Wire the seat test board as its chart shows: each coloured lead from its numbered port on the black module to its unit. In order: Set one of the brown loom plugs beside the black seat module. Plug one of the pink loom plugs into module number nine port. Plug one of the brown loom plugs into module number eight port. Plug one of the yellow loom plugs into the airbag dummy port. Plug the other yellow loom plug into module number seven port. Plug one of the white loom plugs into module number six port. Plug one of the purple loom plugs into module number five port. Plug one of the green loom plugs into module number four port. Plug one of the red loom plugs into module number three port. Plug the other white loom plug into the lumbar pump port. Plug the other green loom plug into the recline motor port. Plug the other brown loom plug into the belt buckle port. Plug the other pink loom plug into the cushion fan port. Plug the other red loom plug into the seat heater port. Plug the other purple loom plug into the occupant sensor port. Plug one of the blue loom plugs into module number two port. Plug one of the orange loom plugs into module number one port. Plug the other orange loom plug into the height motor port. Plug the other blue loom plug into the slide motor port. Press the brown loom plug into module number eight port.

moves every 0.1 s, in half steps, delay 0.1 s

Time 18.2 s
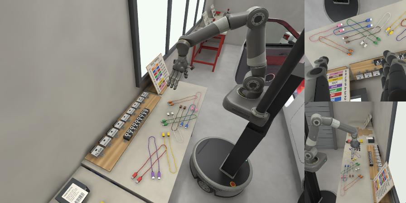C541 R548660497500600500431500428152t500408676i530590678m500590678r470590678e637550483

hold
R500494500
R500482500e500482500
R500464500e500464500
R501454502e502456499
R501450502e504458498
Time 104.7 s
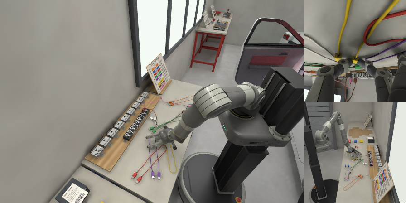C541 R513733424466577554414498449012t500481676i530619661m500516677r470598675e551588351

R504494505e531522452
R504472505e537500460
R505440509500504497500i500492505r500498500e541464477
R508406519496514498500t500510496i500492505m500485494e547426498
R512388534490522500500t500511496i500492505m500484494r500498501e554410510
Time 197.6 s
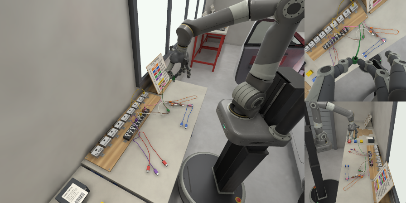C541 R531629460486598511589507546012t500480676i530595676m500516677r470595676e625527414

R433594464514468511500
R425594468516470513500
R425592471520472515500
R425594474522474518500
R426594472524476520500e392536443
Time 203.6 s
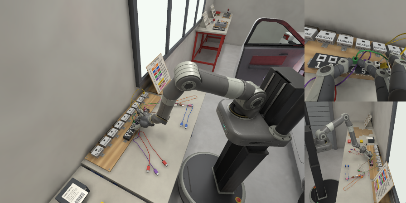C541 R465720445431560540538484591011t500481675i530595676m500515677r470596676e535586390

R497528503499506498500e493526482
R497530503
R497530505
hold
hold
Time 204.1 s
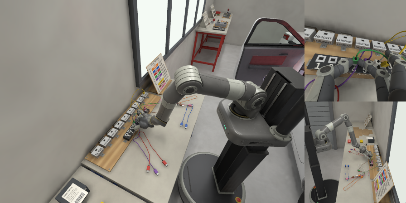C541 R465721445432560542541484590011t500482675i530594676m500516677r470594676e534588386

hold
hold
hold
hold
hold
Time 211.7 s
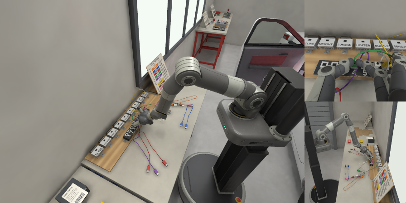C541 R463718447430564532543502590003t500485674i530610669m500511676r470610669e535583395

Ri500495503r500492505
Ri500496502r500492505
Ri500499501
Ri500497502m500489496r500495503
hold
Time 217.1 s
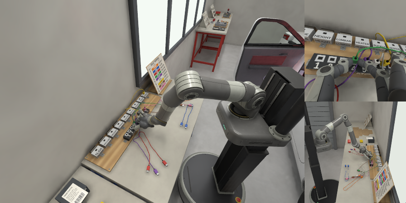C541 R465721445432561542542485590012t500481675i530607671m500516677r470604672e535590380

Ri500498501
R498496501i500496502
Ri500495503r500498501
R498496501
Ri500496502r500497501
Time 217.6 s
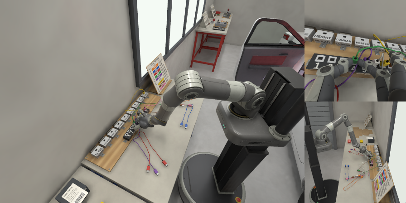C541 R465721445433561542542485590012t500481675i530603673m500516677r470597675e535590380

hold
R500496500
hold
Ri500497501
hold
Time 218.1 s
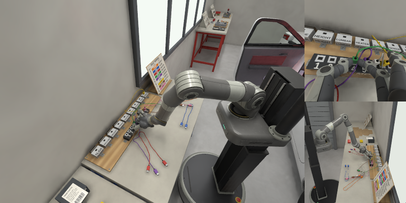C541 R465721445433561542542484590012t500481675i530600674m500516677r470594676e535590380

R500498500
R500500500i500497501r500501500
Rt500508497i500505497m500488496r500508496
R502498499t500501499i500517490m500497499r500517491
R509492495t500496500i500522487m500504501r500522486
R518486491t500494501i500520486m500506501r500520486
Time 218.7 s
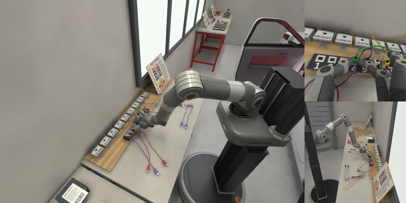C541 R465721445433561542542484590012t500481675i530603672m500517677r470601673e535590380

R529476482t500494501i500513490m500507501r500515488
R535464477t500496501i500507494m500504501r500509493
R541444477
R546428478497502497500e550422483
R547430469490504485500
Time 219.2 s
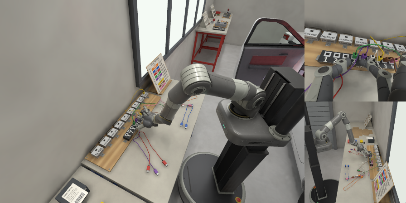C541 R472714441432561542541485590024t500476676i530624658m500523678r470624658e541580377

R545442461480508472500
R545460451474510465500
R543480439470510460500
R542496428468510457500
R540506422466510455500
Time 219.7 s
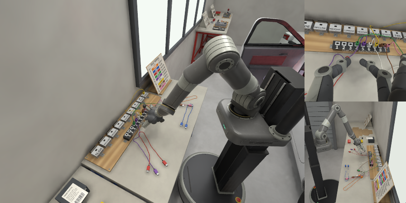C541 R487699428453582532545491589024t500475676i530624657m500523678r470624657e559556379

R541510420468510454500
R541512420468512454500
R541512418465512454500
R543514419462510453500
R542516422462510453500
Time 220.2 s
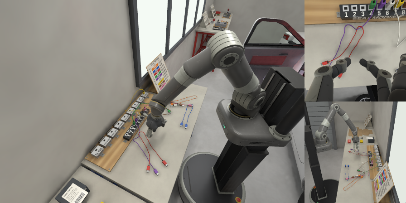C541 R499702405493600507552498585024t500475676i530624657m500523678r470624657e560554381

R541518420465512454500
R541522418465512454500
R542532422462512453500
R534544437465510456500
R518558462470510463500
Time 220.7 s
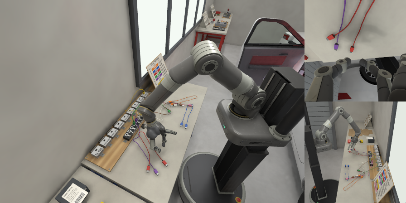C541 R512707382534590474561500579024t500475676i530624657m500523678r470624657e547566388

R509564482479508474500
R503552495487504487500
R502532499
R503514500
R501504502
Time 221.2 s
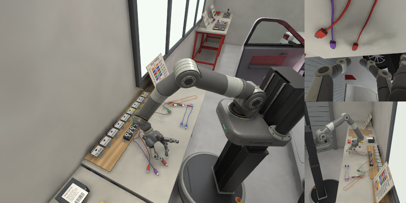C541 R515720376549577458565500576024t500475676i530624657m500523678r470624657e534585394

hold
hold
hold
R500512500
R500526503
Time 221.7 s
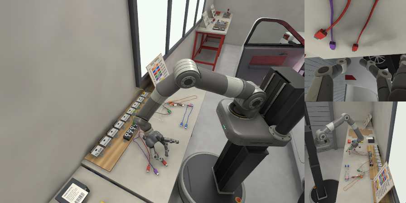C541 R515721376548577458566500576024t500475676i530624657m500523678r470624657e534585394

R500534503
R498538501
R500536500
R500530500
R500522500
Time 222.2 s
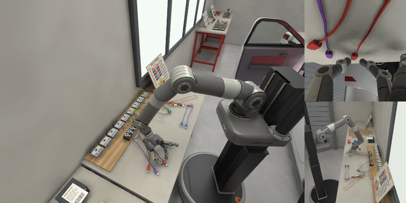C541 R515730376549576458565500576024t500475676i530624657m500523678r470624657e531593394

R500514500
R500506500
hold
Rt500504500m500495500
Rt500505500
Rt500505500m500494500
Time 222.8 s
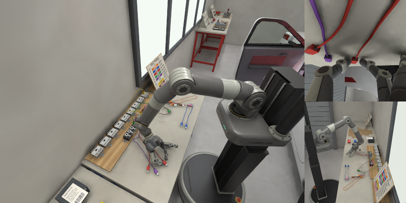C541 R515733376548577458566500576024t500475676i530624657m500522678r470624657e530595395

Rt500505500m500494500
Rt500501500m500499500
Rt500505498i500498502m500492497r500498502
Rt500510496i500493506m500485493r500493506
Rt500514494m500479490
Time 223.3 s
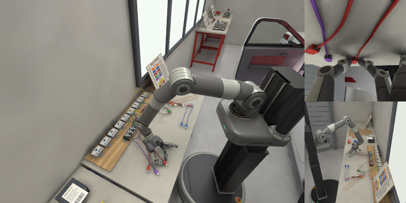C541 R515733376548577458566500576016t500479676i530624657m500518679r470624657e530595395

Ri500492506m500481492r500492506
Rt500514494i500492506r500492506
Rt500514495i500492506r500492506
Ri500492506r500492505
Rm500481492r500492505
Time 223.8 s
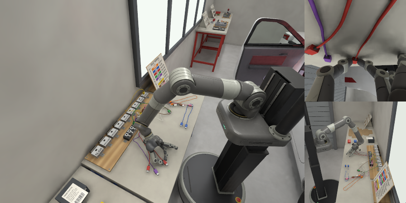C541 R515733377549577458565499576012t500480676i530619661m500516677r470613667e530595394

R499498498i500492506r500492505
R500476497r500492505
R497450497500498503500i500492506r500492504
R483422498508496517500t500511496i500492505m500484494e539420466
R466402499518496529500i500492505m500485495e562390447
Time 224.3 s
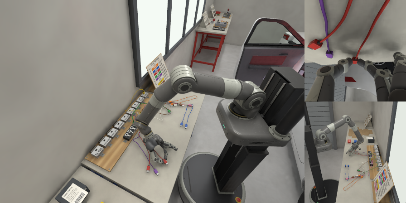C541 R515728376548577459565500576012t500480676i530612667m500516677r470601674e532590393

R448398503523494535500t500512495i500492505m500483493r500496501e571392451
R427406515526492538500t500514495i500492505m500481492
R417418531527492540500
R414426544528492541500
R418432554530492540500i500499500
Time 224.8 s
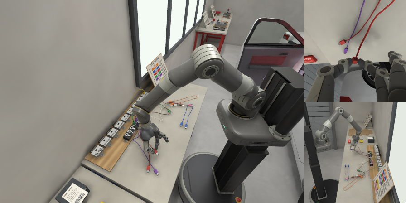C541 R500705379524594477561504579012t500480676i530601674m500516677r470594676e550564382

R418436561531492539500
R415444566531494539500
R414454572533494540500i500498501
R418480580533492540500
R420508585534492539500
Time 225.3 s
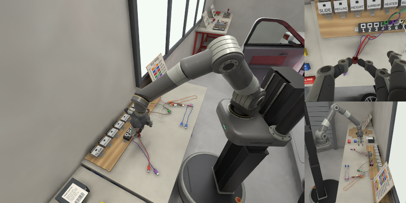C541 R474686398484598508553502585012t500481676i530599675m500516678r470594676e560556375

R431534592536494538500
R446550595534494539500
R476558594533494538500
R506562590533496535500
R516566574528496529500e462578469
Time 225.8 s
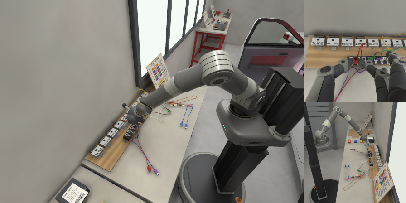C541 R457694424451580534548492588012t500481676i530597676m500516678r470594676e552567370

R508576548519496521500
R496576527511498514500
R491556515
R495534507
Rt500512495i500499500m500484494
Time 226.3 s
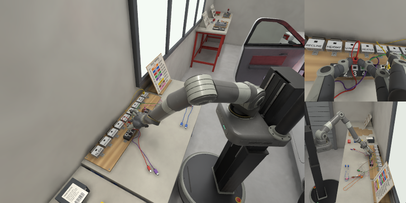C541 R457711436438565544547487587012t500481676i530597676m500516678r470594676e543586366

Rt500508497i500498500m500490497r500499501
Rt500506498m500492498
Ri500498500r500500501
Ri500499500m500491497
hold
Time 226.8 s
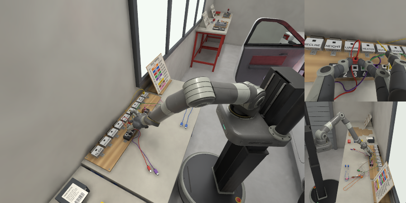C541 R457713436437564544547487587014t500480676i530594676m500517678r470594677e542588366

hold
R510504502503496500500
R517508505506490501500
R519508505506488501500
R518508503503488500500t500507497i500501500m500490496r500500499
R510510502t500506498m500491497
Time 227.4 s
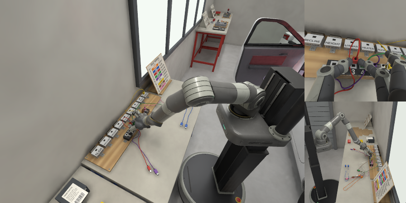C541 R460714437435563542542484589014t500480676i530594676m500517678r470594677e541588367

R504512502t500507497m500489496
R500512500t500506498m500491497
R500510500
R500508500
R500508500
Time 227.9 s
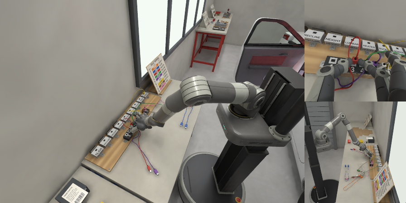C541 R461717437434563540539484590013t500480676i530595676m500517678r470594676e540589369

R500510500
R501510502
Rt500507497m500490496
Rt500508497m500488496
Rt500510496m500486494
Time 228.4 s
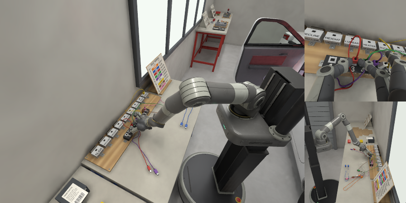C541 R461719437433563540539484590013t500480676i530595676m500517678r470594676e539591369

Rt500511496m500484494
Rt500512495m500482492
Rt500513495m500480492
R500504500t500516493i500501500m500476489r500501500
R497510500500508500500t500522490m500468484e504522473
R497516500500514500500m500466483e508536455
R497520500502514499500t500522490i500499500e505538462
R497524500502512499500m500466483
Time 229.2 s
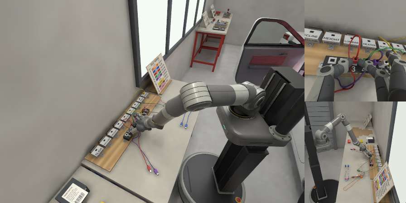C541 R461720437435562543544484588011t500482675i530596676m500516677r470595676e540594364

R497526503
R497528503
R498522504
hold
hold
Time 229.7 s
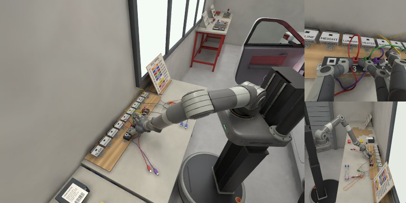C541 R461722437437562547548483586011t500482674i530595676m500517677r470595676e541599360

R500510503
R501502502m500466482
R501500502t500515494i500508497m500474488r500507497
Rt500504498i500517491m500490496r500517491
R500502500t500497501i500522487m500502500r500525484
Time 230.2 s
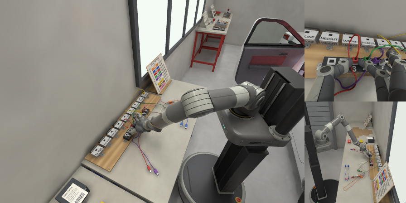C541 R461721437438562547549484586012t500482675i530599674m500516678r470599675e541598361

Rt500496501m500504500r500522485
Ri500515489r500514489
R500500500t500497501i500509492m500503501r500507494
R506492495t500499500m500503501
R515484490t500497500m500505501
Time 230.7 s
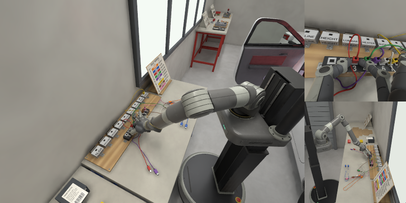C541 R461722436438563547549483586018t500478676i530622660m500519677r470623658e541598360

R525474483t500498500
R532462476m500501500
R540442476
R549424481500500497500
R563422505504496479500
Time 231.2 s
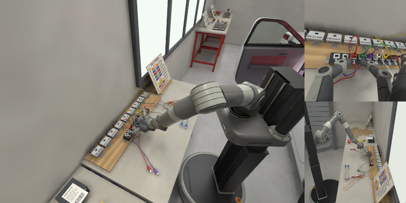C541 R470710431438563547548483586024t500476676i530624657m500523678r470625657e548587356

R575430532507492461500
R580462564507488451500
R580492587506486447500
R576506600504486445500
R576510600504486445500
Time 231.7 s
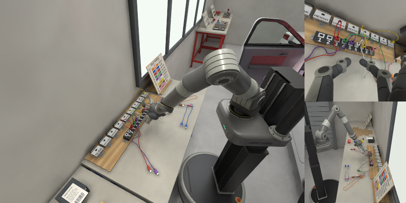C541 R491699445461580546528463589024t500476676i530624657m500523678r470625657e557564368

R578510599503484446500
R575510599498484447500
R576510603496484447500
R576512603496484447500e478506600
R575512599494484448500
